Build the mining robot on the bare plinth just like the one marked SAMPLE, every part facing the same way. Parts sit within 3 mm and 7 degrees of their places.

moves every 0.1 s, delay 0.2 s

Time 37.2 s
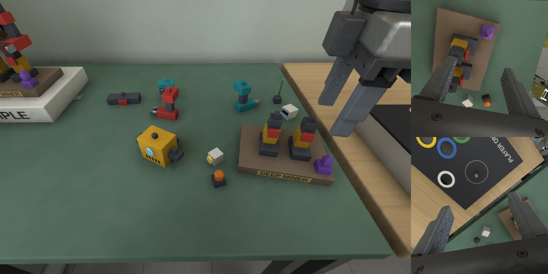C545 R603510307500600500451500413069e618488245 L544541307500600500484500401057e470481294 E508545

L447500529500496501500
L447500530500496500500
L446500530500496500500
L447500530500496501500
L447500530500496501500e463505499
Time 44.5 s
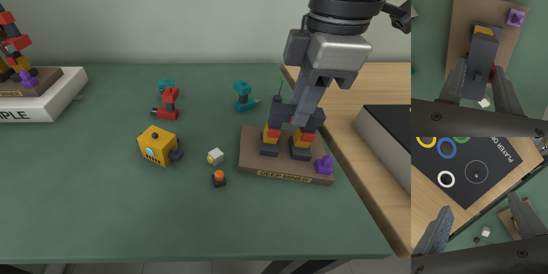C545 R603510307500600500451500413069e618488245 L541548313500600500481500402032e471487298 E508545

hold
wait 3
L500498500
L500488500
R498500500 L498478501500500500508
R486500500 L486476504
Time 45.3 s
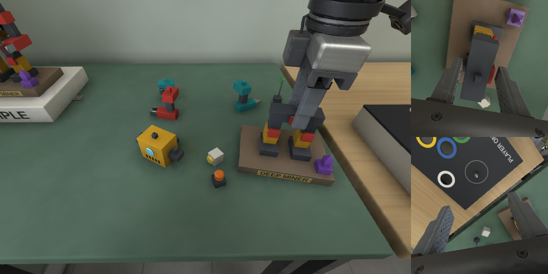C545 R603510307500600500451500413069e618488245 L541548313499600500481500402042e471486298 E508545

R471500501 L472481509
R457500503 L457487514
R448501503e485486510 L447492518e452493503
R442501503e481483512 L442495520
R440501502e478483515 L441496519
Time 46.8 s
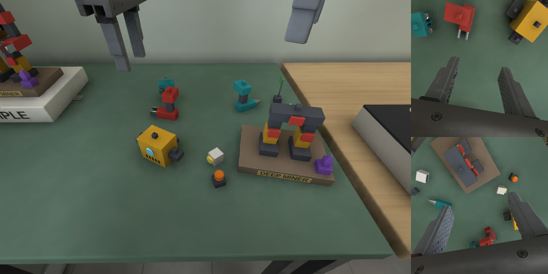C545 R525517311500600500451500413069e578471267 L465536338500600500481500402050e409491291 E508545

R443525503e455507516 L446500518
R446529502e456510515 L452500516
R452536502e460513514 L464500512
R458542502 L476500508
R469545502 L488500504
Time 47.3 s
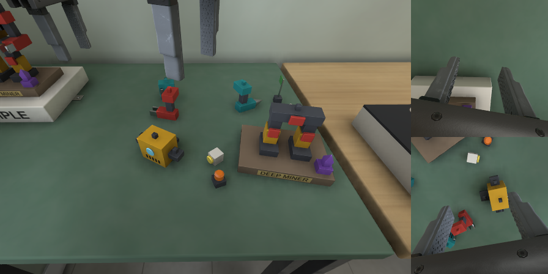C545 R495529312500600500451500413069e554475276 L437536348500600500481500402050e401496287 E508545

R479543502
R489536501
R496526500
R499514500
hold
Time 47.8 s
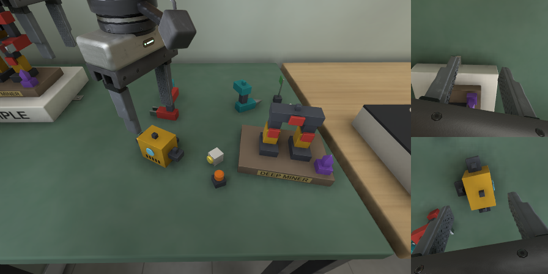C545 R482551313500600500451500413069e545483282 L432536349500600500481500402050e400497287 E508545

hold
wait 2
R500506500
R500512500
R500518500
R501519500
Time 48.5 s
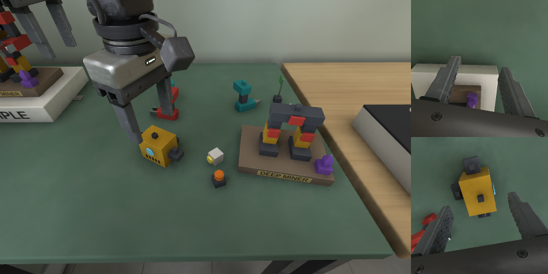C545 R482555313500600500451500413069e545484283 L433536349499600500481500402050e400497287 E508545

R500518500
R500514500
R500510500
R500507499500501500463
R500504500
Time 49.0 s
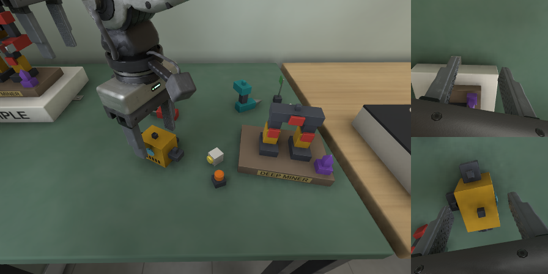C545 R482563313500600500451500413069e545487285 L433536349499600500481500402050e400497287 E508545

R500501500500500500500
hold
R500498500e498497497
R500487500
R502472500
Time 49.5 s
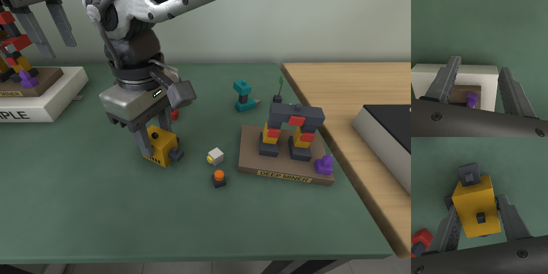C545 R482564313500600500450500413044e544486284 L433536349499600500481500402050e400497287 E508545

R509457501500499500500 L500499500
R517450501500497500500 L501500500500502500500
R528450501500495500500 L509500500500508500500
R538456500500494500500 L518500499500516500500
R548465500500493500500e542485487 L528500499500524500500
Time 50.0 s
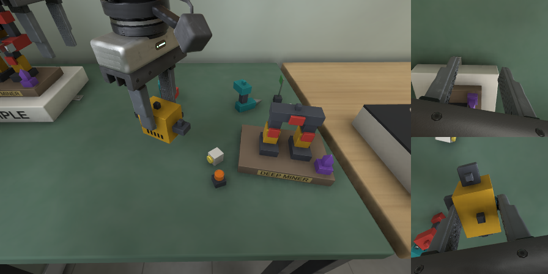C545 R489543313500600500454500411044e553479280 L434536349500600500476500403050e401497287 E508545

R553473501500492500500e545489487 L535501498500530500500
R556481501499491499500e547495488 L538501498500534500500
R557486501499491499500e547500488 L538502498500534500500
R557491501500491500500e546503486 L538502498500534500500
R556494501500491500500 L539503498500534500500
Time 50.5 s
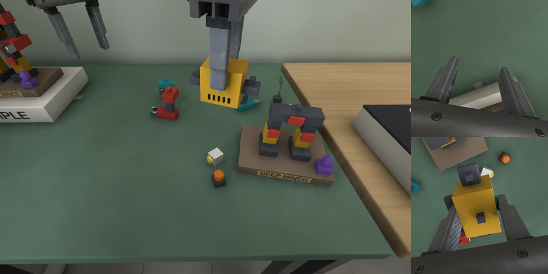C545 R516530313500600500468500405044e577475273 L451536348499600500430500429050e408495293 E508545

R550497500500492500500 L539505498500534500500
R542500501500493499500 L538507498500534500500
R526507501 L537509498500534499500
R512511500 L537512498499533499500e522502512
R503508500500499500500 L533517498499530500500
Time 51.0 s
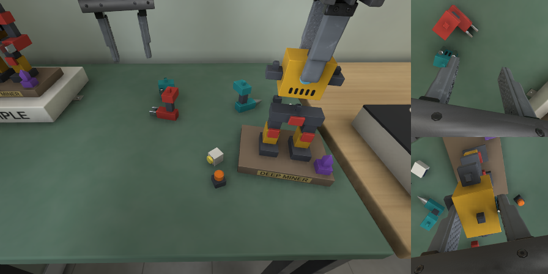C545 R540530314500600500480500402044e595479267 L472539347500600501401500484050e418496300 E508545

R501502500 L528520498500525500500
R500500500500500500500 L518520499500516500500
L509518500500508500500
L503511500500503500500
hold
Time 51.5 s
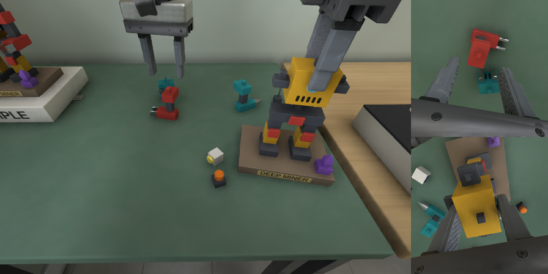C545 R541532313500600500481500402044e596480267 L484549346499600500402500522050e426499305 E508545

hold
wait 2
R498500500 L499506500
R496501500500501501500 L499513501
R497502500 L499517501
R499503500500500500500 L500517500
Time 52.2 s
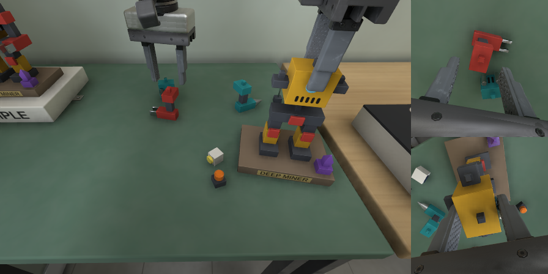C545 R540532314500600500481500402044e596480267 L484552347500600500403500523050e425501305 E508545

R500504500 L500516499
R500505500 L500513500
R500504500 L500510500
R500504500e500498499 L500506500500501499463
R500504500 L500503500
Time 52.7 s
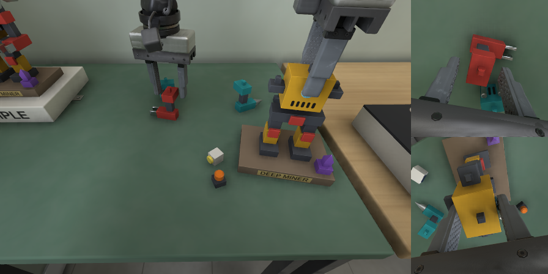C545 R540534313500600500481500402044e596481268 L484560347500600500403500523050e425504306 E508545

R500505500 L500501500500500500500
R500507500
R500509500
hold
hold
